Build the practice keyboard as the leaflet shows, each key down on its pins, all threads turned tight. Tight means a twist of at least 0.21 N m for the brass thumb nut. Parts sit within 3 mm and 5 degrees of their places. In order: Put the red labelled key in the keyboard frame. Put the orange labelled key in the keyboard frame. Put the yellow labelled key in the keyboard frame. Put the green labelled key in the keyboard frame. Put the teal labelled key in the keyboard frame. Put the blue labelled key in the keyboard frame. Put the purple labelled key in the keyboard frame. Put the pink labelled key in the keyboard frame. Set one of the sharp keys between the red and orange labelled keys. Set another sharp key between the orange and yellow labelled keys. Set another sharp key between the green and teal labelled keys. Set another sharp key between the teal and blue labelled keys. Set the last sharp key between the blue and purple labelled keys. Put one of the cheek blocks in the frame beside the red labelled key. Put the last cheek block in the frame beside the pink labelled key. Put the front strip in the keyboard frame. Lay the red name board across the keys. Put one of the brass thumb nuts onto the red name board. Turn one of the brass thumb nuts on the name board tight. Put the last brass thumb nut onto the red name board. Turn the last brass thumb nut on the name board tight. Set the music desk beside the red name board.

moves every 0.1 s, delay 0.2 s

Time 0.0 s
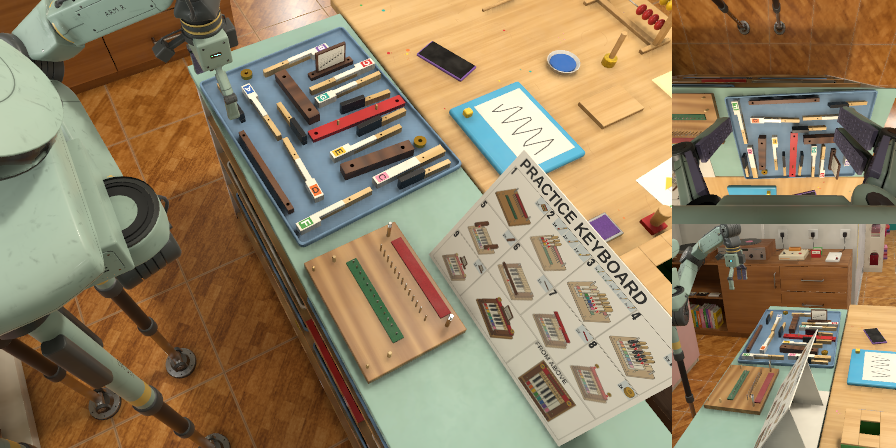C559 R449681428500600500454500589120e370663427

hold
R503501503e500496498
R508503508e503493498
R516507517499500501500e513494506
R527511527499499503500e528502519
R537514537498498504500
R545516545497498505500
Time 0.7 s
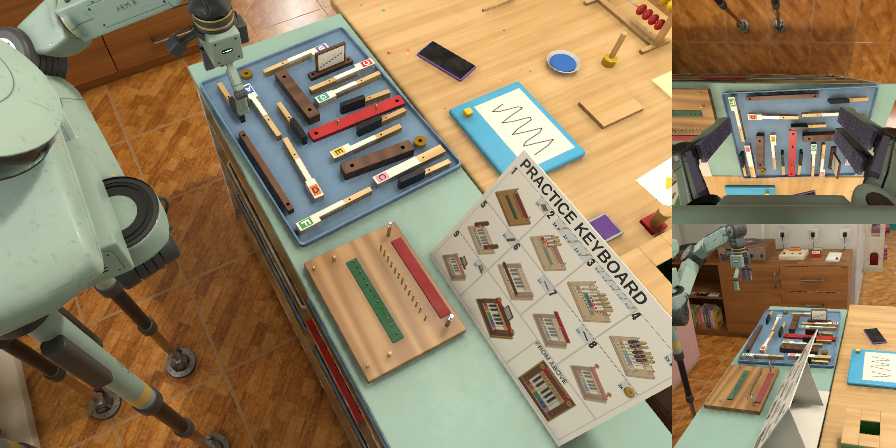C559 R454683434499600499454500589120e373661428

R545514546497498506500
R542512543498498506500e553495515
R536509536499498504500e545492507
R530506530500499502500e537494504
R521505522501499501500e526498502
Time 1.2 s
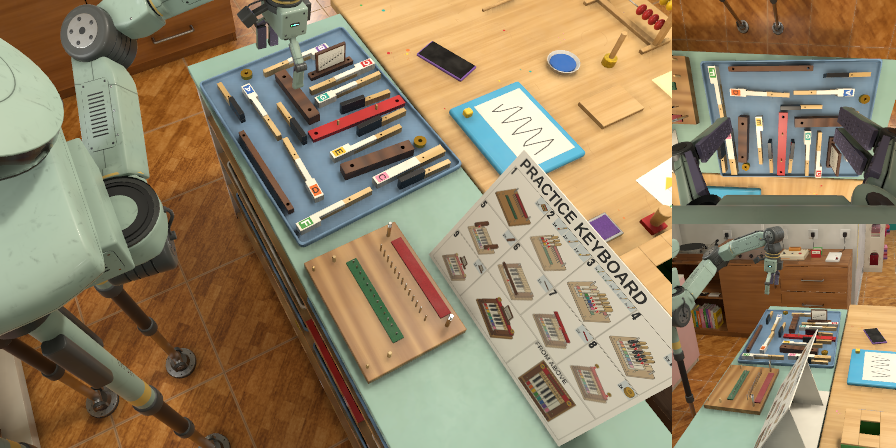C559 R477690456488599492450501587120e400662440

R514503514e518499502
R507501507e508500501
hold
hold
hold
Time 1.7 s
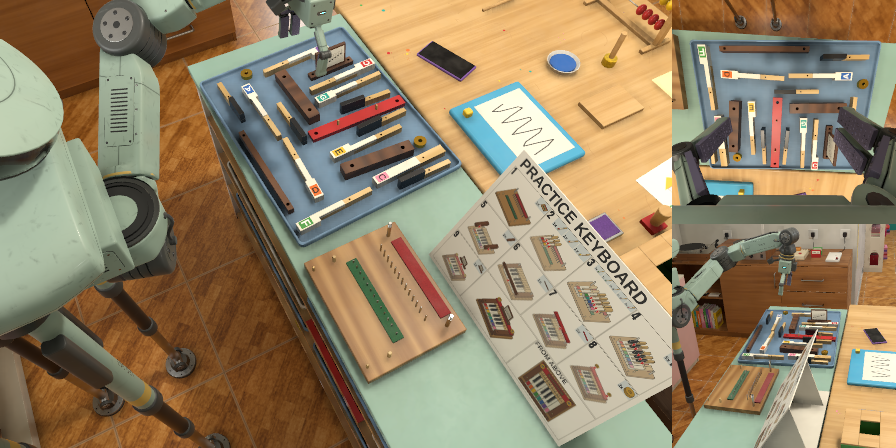C559 R485692465486599491449500586120e413660441

B504501500
B514505500
R501501501 B522508500
B521507500
hold
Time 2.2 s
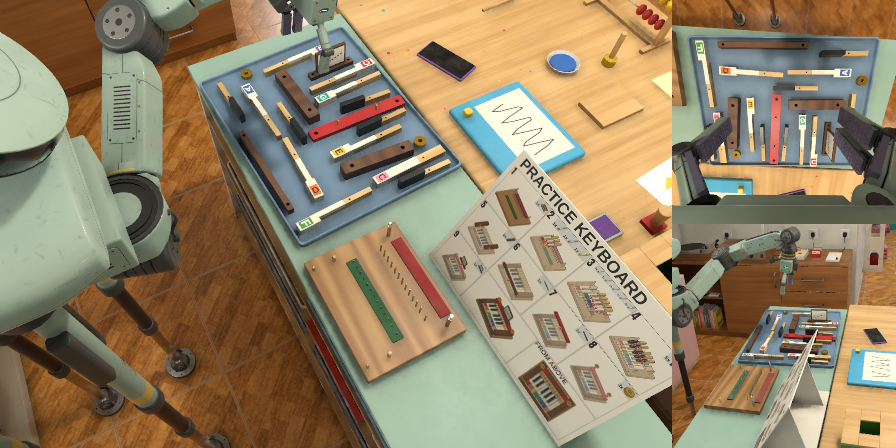C559 R488691467487599492449500586120e415660443

hold
hold
hold
hold
hold
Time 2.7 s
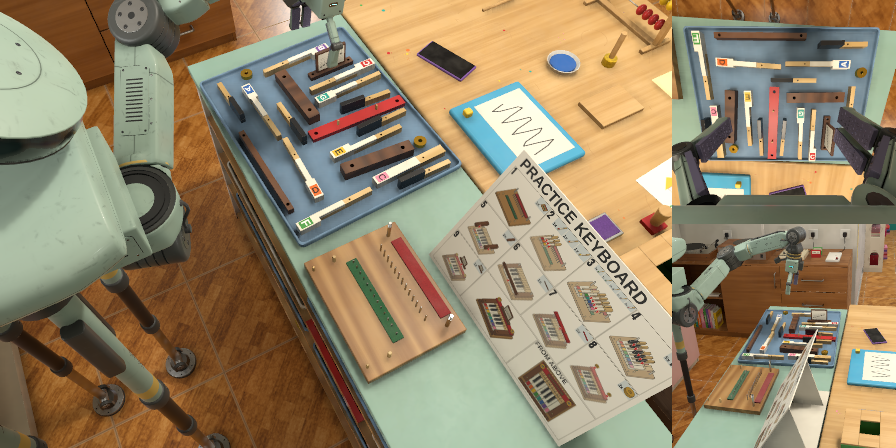C559 R491692471486599492449500586120e419660447

R502500506500498500500
R505500513500493500460
R509501521501480499460
R511502525502467498460e514498500
R510503525502458499460e511497498
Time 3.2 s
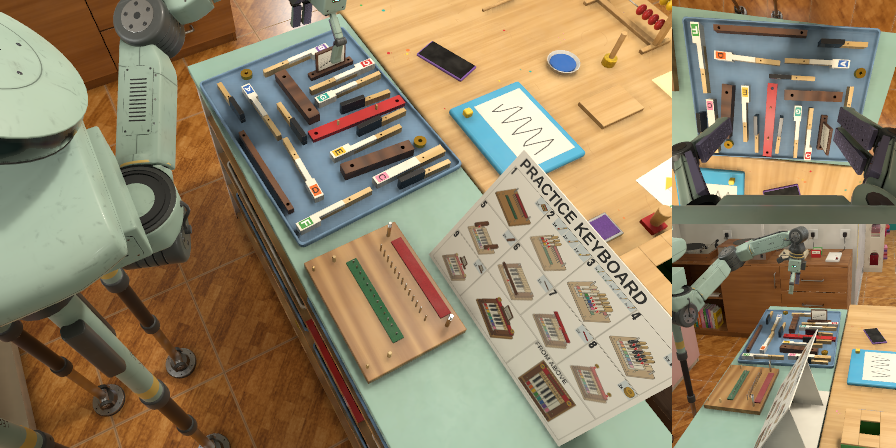C559 R492692474487599491442500582119e421661447

R508503521502455499460e507498499
R508504520503453499460e504499500
R508506519503454499460e503499500
R508507518503454499460e502499499
R507509518503454500460e502499499
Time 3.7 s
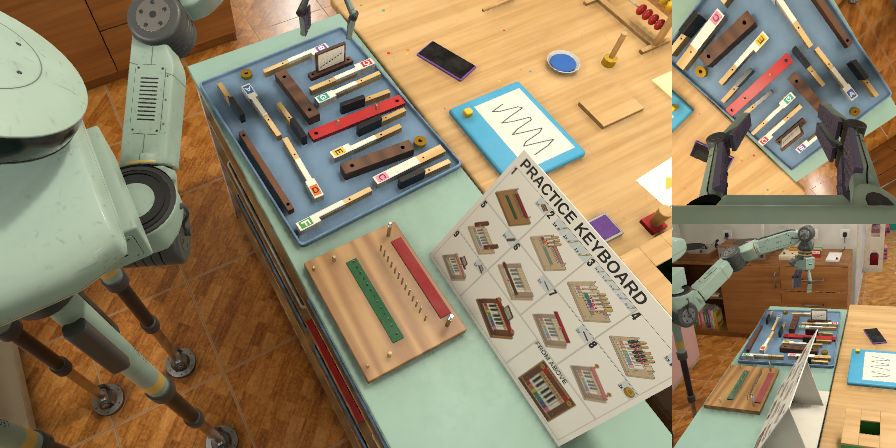C559 R498694487498599489401499514078e426660447

R507510517503453501461e503499500
R506511517503454501500e503499500
R506512516502455501500e504500499
R505513514502454501500e505500500
R505515513502453502500e505506502
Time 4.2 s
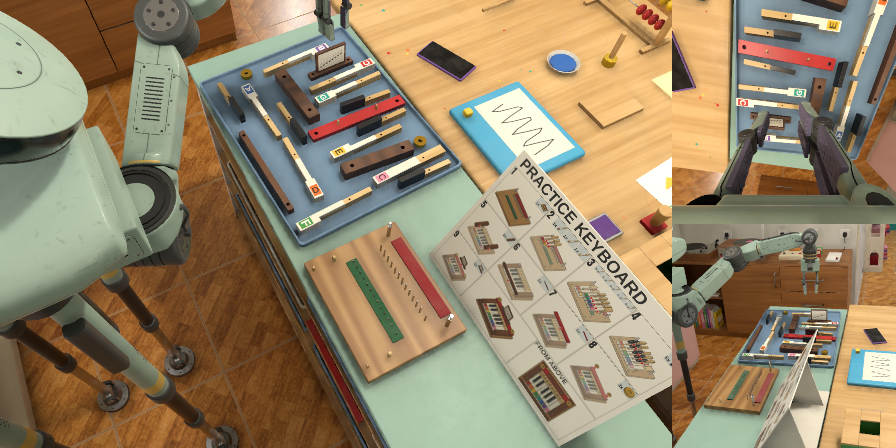C559 R501699496504600495425499433033e429660447

R504517512501454502500e506510504
R504518511501454502500
R504519509501455502500
R503517507500465502500
R502515505500476501500
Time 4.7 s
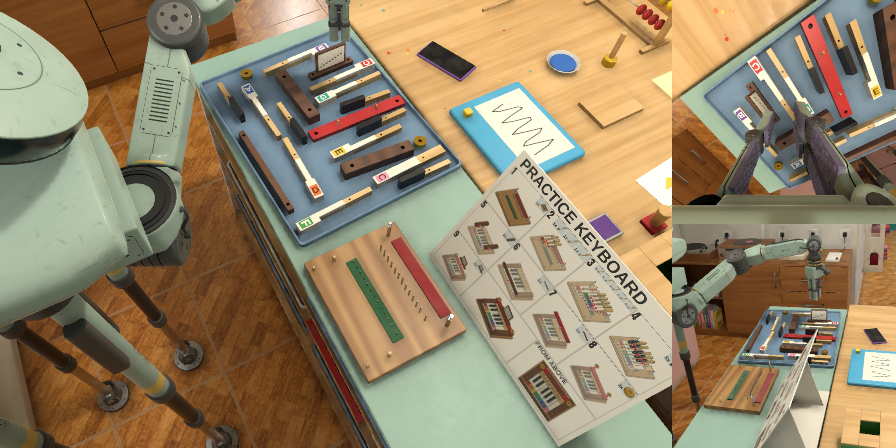C559 R504708503502600500504500400025e432663448

R502515504500481501500e504501500
R502515504500482501500e507491496
R502521505500485501500e510485492
R501535506500492500500e508492495
R501544505500497500500e505501498
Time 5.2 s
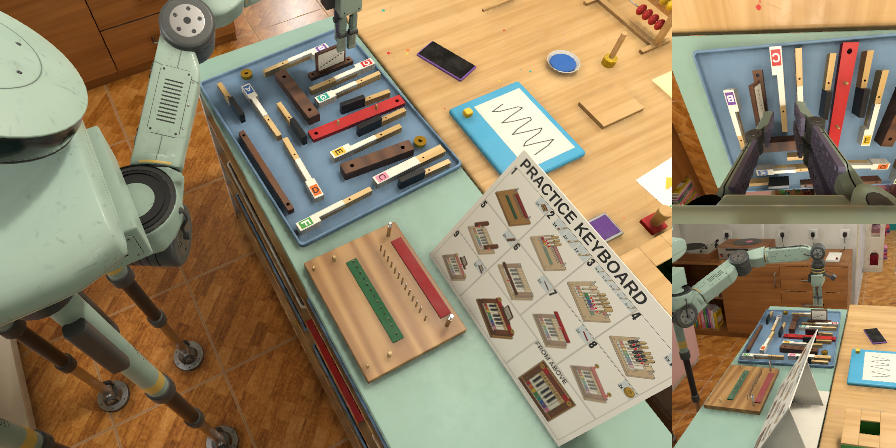C559 R505717506500600500546500411025e436664448

R501541502500499500500e502505501
R500530500e500504501
R499519500e499503501
R500510500e500501500
R500504500e499500500
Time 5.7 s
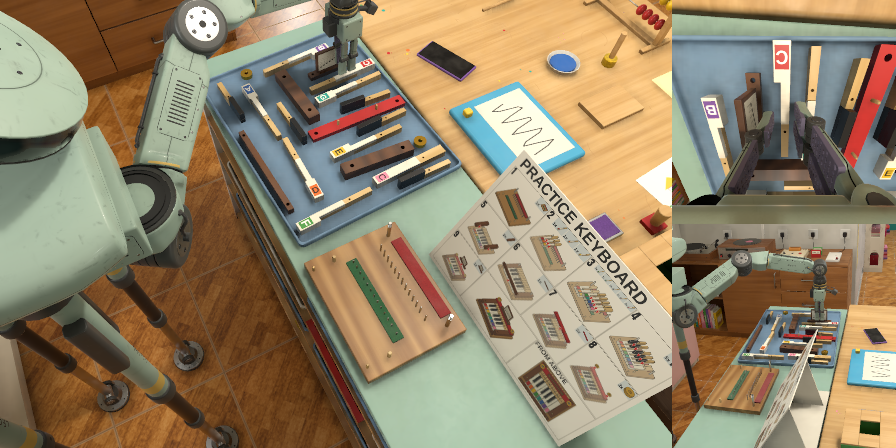C559 R505737507499600500551500414025e439663447

hold
hold
hold
R500506499
R500512499e501499498
R500513499
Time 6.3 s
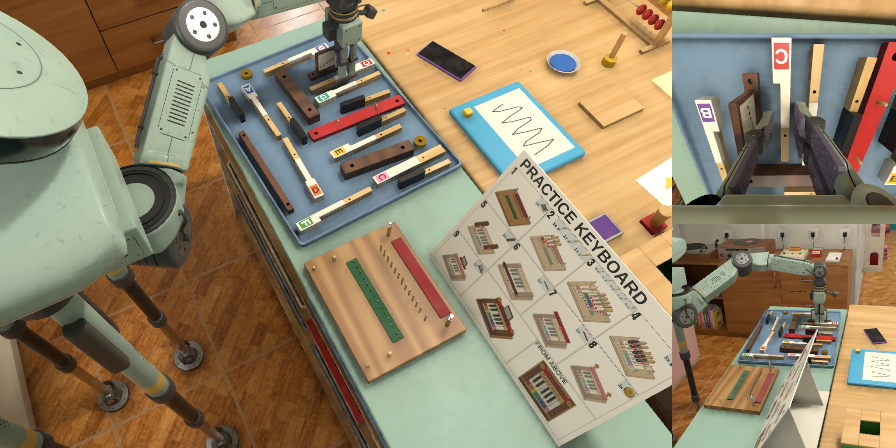C559 R505738507500600500550500414025e439664447

R500509499
R500505500
hold
hold
R500500500501500500475
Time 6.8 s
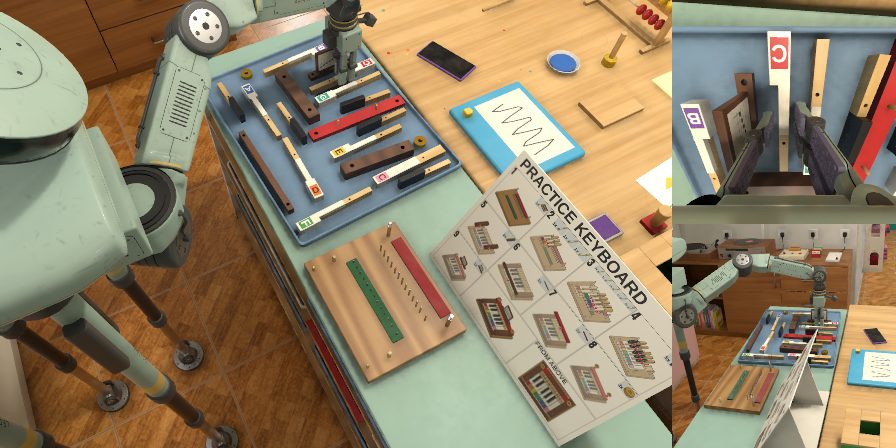C559 R505744507500600500550500414025e440665447

hold
R500500500
hold
hold
hold
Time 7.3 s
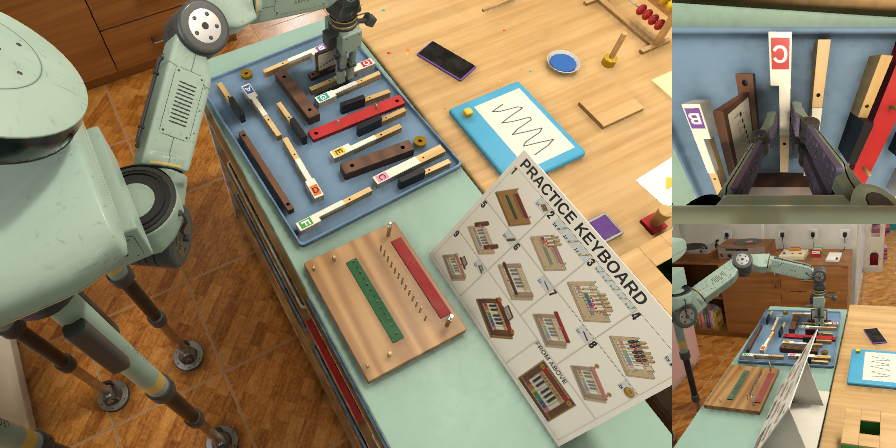C559 R505744507500600501550501414013e440664447

hold
hold
hold
hold
R500493499
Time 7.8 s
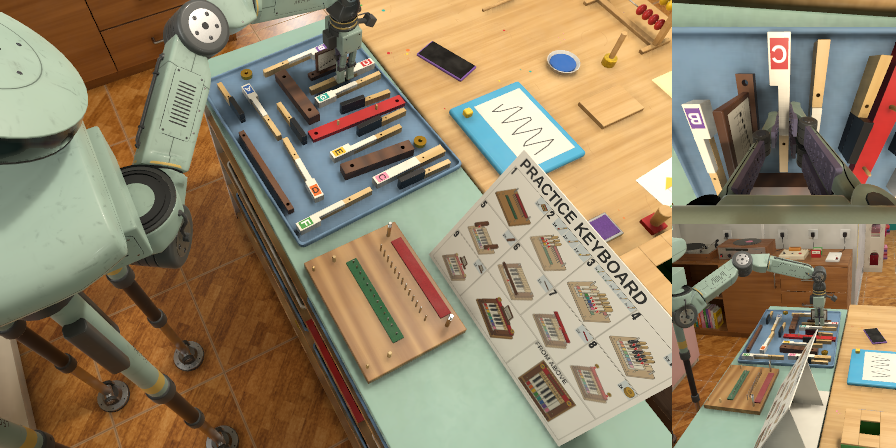C559 R505744507500600501550501414012e440664447

R500484498
R501472491500501500500
R502465481499504500500
R503465465499513500500e481476490
R503472451499523500500e471485495
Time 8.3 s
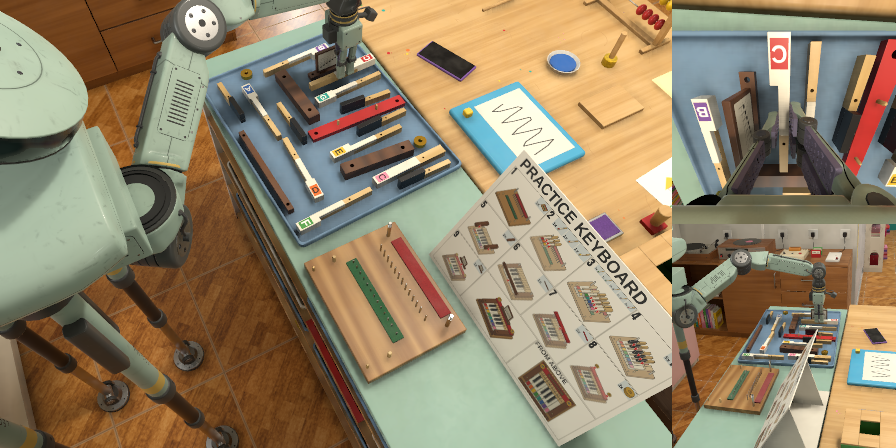C559 R506737505500600501550501413012e439661446

R504481445499533500500e467500503
R505489444499541500500e470516510
R505495444499547500500e475533517
R504498447499547501500e484536516
R504499447499548501500e492534514
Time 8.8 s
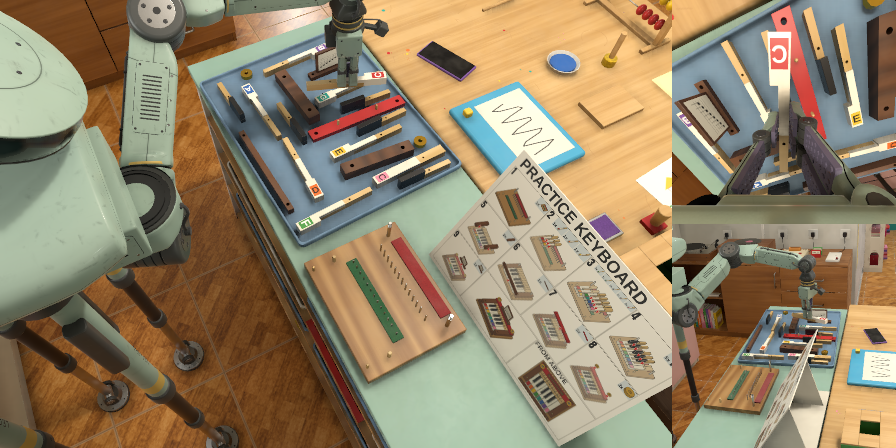C559 R508724480500600501503501400012e424656445

R505500446499549500500
R505501446499548500500
R505501446499548501500e507507503
R505501446499547501500e511505502
R505501446499548500500e514509503
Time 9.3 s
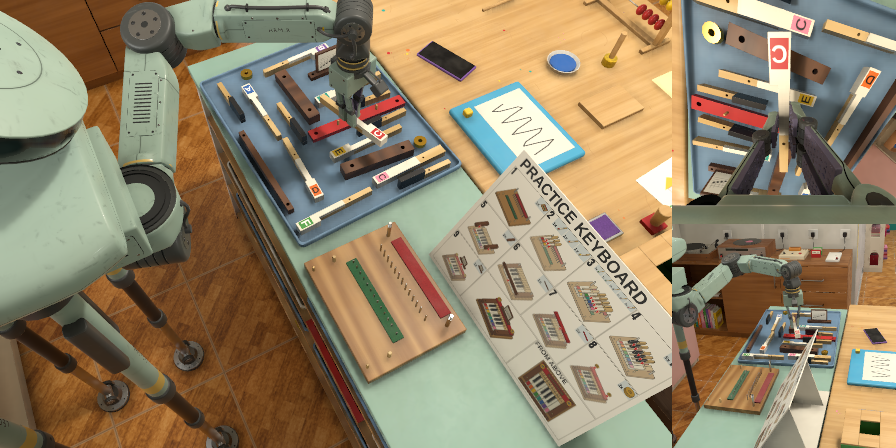C559 R510723451501600501424501435012e420670451

R505500447499547500500e518509503
R505500445499548501500e521501500
R504501447500547501500e524498498
R504500446500547500500e528504499
R505500443499546500500e535507498
